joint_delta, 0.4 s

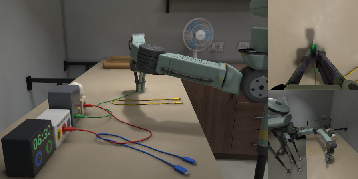R joints 6 100 86 79 79 93 43, 633 -433 19, -3 -4 -100, -79 62 0, 10. Torso joints 560. Base. Camera 561 814 354, 8 -96 -26, -100 -8 0

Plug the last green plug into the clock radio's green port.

R498507494499495507502490 B500500500
